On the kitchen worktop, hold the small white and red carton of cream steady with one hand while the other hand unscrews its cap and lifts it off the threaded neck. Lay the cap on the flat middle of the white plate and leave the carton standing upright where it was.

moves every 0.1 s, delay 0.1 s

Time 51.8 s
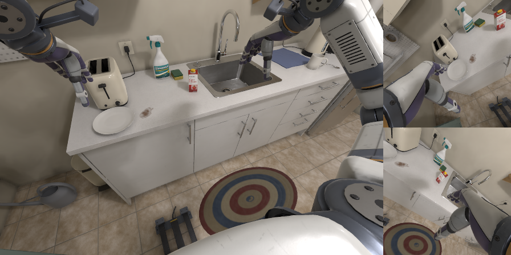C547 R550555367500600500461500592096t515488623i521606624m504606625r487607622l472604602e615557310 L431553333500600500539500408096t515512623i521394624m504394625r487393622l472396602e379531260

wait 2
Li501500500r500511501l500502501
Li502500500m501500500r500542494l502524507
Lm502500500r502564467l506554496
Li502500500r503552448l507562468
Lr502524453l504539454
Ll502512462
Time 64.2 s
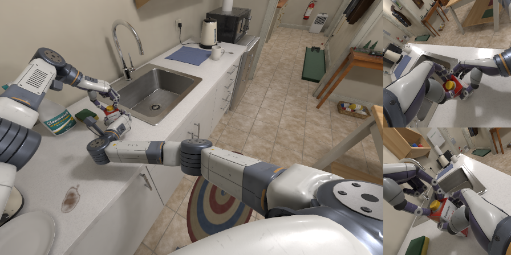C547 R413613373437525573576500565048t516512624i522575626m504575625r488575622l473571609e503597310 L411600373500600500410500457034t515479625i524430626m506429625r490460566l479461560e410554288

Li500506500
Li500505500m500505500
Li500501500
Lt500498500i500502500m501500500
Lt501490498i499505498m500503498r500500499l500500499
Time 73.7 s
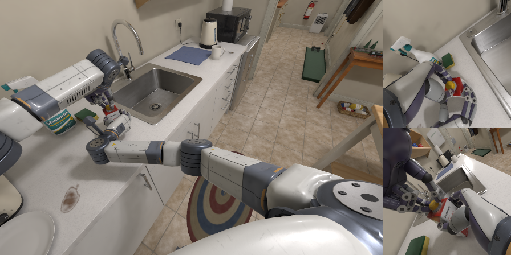C547 R413613373437525573576500565048t515512624i521574626m505575625r488575621l473571609e503597310 L411599372501600500598499478019t516471624i525437625m506436624r490458556l478459551e411554289

L500501501499468500500
L499501501499476500500
L499500500500483500500
L500499500500491501500
L499498501
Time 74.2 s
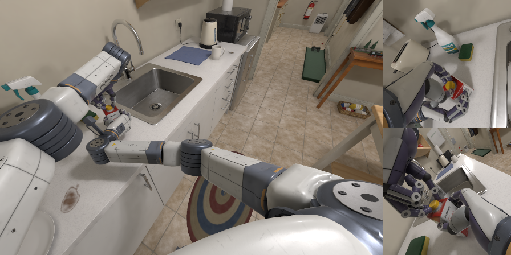C547 R413613373437525573576500565048t515512624i521574626m504575625r488575621l474571609e503597310 L411599372501600500597499524019t516471624i524437625m506436624r490457556l478459551e431552295

hold
L499499501500500500500
hold
hold
L499498501
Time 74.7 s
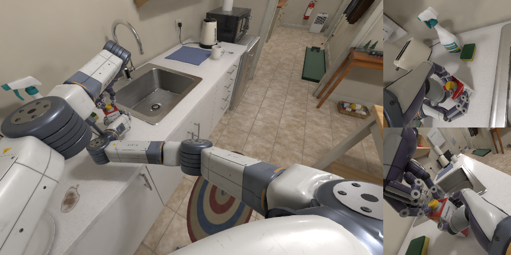C547 R413613373437525573576500565048t515512624i521574626m504575625r488575621l474571609e503597311 L411598372500600500596500527019t516471624i524437625m506436624r490457556l478459551e435551296

L499495501
L500492500
Rt499530494i499484496m500491497r500496500l500499500 L500489500
R500503501t499510499i500494499m500497499r500499500l500499500 L498483497
R500501501t500499500i500501500m500501500r500501500l500501500 L497477493500499500500e475487494
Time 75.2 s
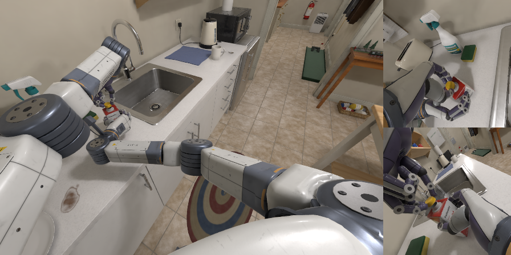C547 R413613373437525573576500565048t515511624i521574626m504575625r488575622l474571609e503597311 L411594372500600500596500527019t516471624i524437625m506436624r490457556l478459551e434550296

R500500501t500497500i500503500m500503500r500503500l500504500 L494476483500497500500e458486489
Rt500496500i500505500m500505500r500505500l500505500 L491477473500496500500e449484484
R500500500t500488499i500518499m500515500r500515500l500521499 L489481464500495499500e446473477
Rt500490499i500515499r500514500 L487486456500494499500e447466471
Rt500496500i500510500 L486491449499493499500e451465467
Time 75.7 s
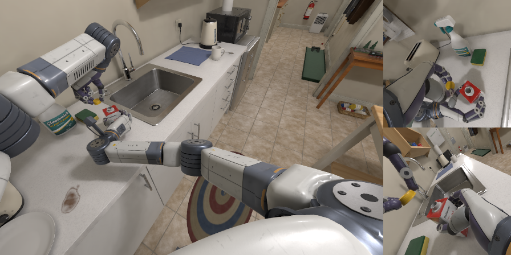C547 R413614373437526573576500565062t515505624i521582626m504582625r488582622l473579609e504597310 L408584362499600501595500531019t516471624i524437625m506436624r490457556l478459551e413542289

Rt500502500l500503499 L485496446499493499500e457468466
R500499500l499501500 L485499446499493499500e463469464
Rt500502500i500499500 L485502447499493499500t503482494m499506498e470469463
R503500497 L485504448499494499500e476469463
R508500491 L486506449499494499500e482469464
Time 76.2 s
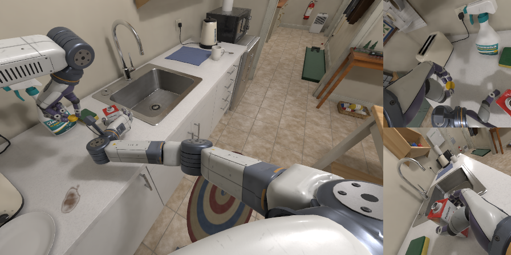C547 R413613373437526573576500565075t515502624i521592626m504591625r488592622l472594608e504597310 L401582335499600501591500542019t516471624i524437625m506436624r490457556l478459551e392524270

R514498484 L486508449499493499500e483475464
R519496478 L486510448499493499500e480487464
R522493474 L486512449499493500500
R522490473e522509506 L485513450499493500500t501483495
R521489474e519509504 L485515451499494500500
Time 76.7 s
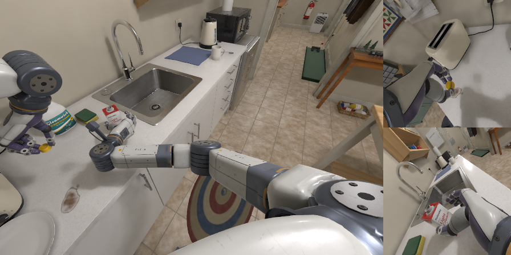C547 R422610363437526573576500565075t515502624i521591625m504591625r488592622l472593608e514603313 L393587305500600501584500554019t516470624i525437625m505436625r490457556l478459551e378515247

R520487477e516512498 L486516451499494500500
R516488481e512515492 L487518452499493500500
R512490485e508515489 L487520452500493500500
R507493491e504512490 L487523453500494499500e481523460
L486525454499494500500
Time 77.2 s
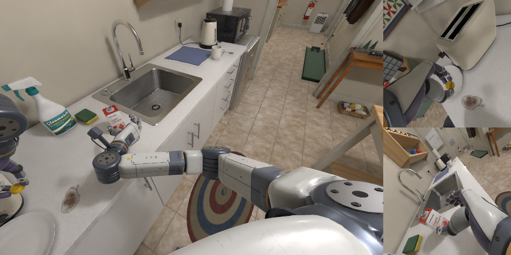C547 R430605353437526573576500565075t515502624i521591625m504591625r488592622l472593608e520610310 L386596280500600501578500563019t516470624i524437625m505436625r490457556l478459551e368523226

L487529456499493500500
R500501500 L488531460500493500500
L490534465500495500500e492532467
L493536472499497500500e493535474
L495533480e496530483
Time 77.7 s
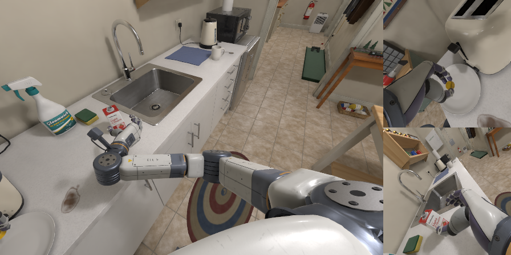C547 R431604352437526573576500565075t515502624i521591625m504591625r488592622l472593608e520610310 L380612259500600500571499571019t516470624i524437625m505436625r490457556l478459551e363539208

L497528489e497521490
L499519496e498513496
L500509499
hold
hold
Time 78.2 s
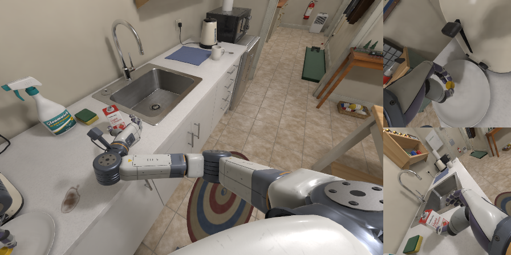C547 R431604352437526573576500565075t515502624i521591625m504591625r488592622l472593608e520610309 L379623255500600500570500571019t516470624i524437625m505436625r490457556l478459551e362545206

R500500500
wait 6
L500505500
L500510499
L500514499e499509501
L500514500
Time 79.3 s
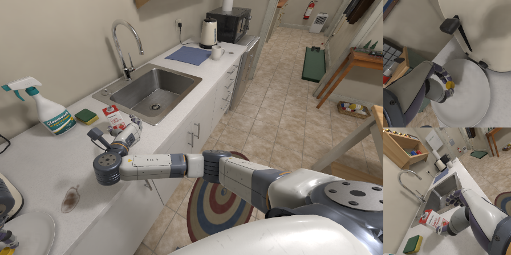C547 R431604352437526573576500565075t515502624i521591625m504591625r488592622l472593608e520610310 L379625254500600500570500571019t516470624i524437625m505436625r490457556l478459551e362546207

L500513500
L500509501
L501505500t500483495i497511497m501507498
hold
hold
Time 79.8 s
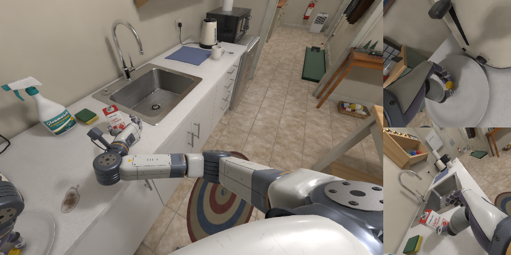C547 R431604352437526573576500565075t515502624i521591625m504591625r488592622l472593608e520610310 L379630255500600500570500571019t515471624i524437626m506436625r490457556l478459551e362548208

Lt501491498i499505499m500504499
Lt501500500i501500500m499500500
Lt501502500i501497500m499498500
Lt501503500i501495500m499496500
Lt501507500i500490500m500491500r500501502l500501501
Lt500507500r500503503l501503503
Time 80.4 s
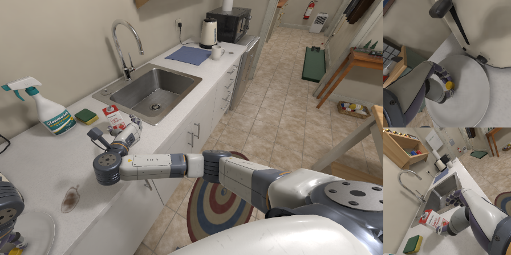C547 R431604352437526573576500565075t515502624i521591625m504591625r488592622l472593608e520610310 L379630254500600500570500571026t515474624i524433626m505433625r490457556l478459551e362549208

Lt500505500i499495499m501495500r500502506l500502505
Lr500501504l500501503
Ll500500502
Lr500500502l500499503
L499494501
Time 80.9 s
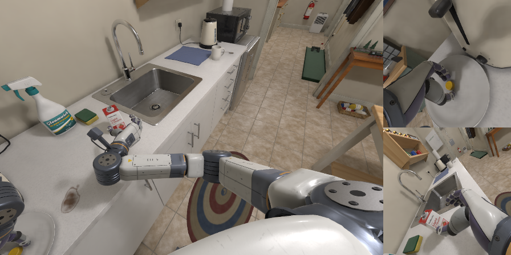C547 R431604352437526573576500565075t515502624i521591625m504591625r488592622l472593608e520610310 L379630254500600500570500571038t515480624i524427625m506426625r490459562l478461556e362549208

L499483502r500500502
L498471507r500500502l501500501
L496463516r500500502
L494462523r500500502l501500501
L494467527l500501501
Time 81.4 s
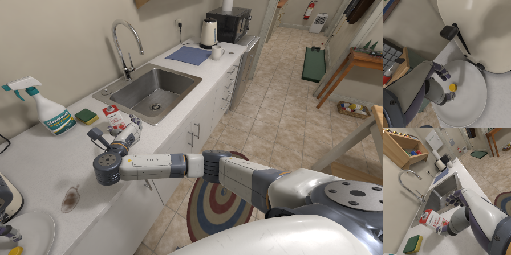C547 R431604352437526573576500565075t515502624i521591625m504591625r488592622l472593608e520610310 L378617259500600500570500571038t515480624i524426625m506426625r490460565l479460559e362545209

L494474526
L495480520e501488513
L497487511e501491508
hold
hold
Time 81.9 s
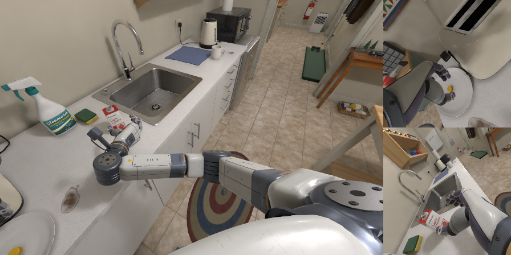C547 R431604352437526573576500565075t515502624i521591625m504591625r488592622l472593608e520610309 L376606269500600500570500571038t515480624i524426625m506426625r490460566l478461560e362540214

hold
hold
hold
hold
hold
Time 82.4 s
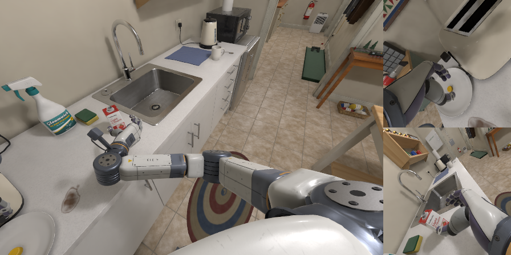C547 R431604352437526573576500565075t515502624i521591625m504591625r488592622l472593608e520610310 L376606269500600500570500571038t515480624i524426625m506426625r490460566l478461560e362540214

hold
hold
hold
hold
hold
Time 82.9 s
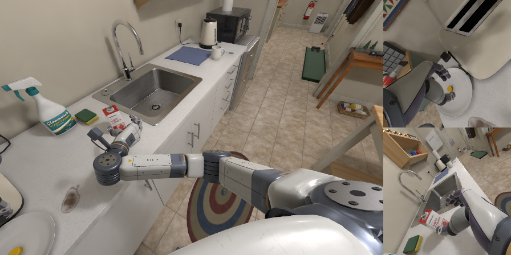C547 R431604352437526573576500565075t515502624i521591625m504591625r488592622l472593608e520610310 L376606269500600500570500571038t515480624i524426625m506426625r490460566l478461560e362540214

done
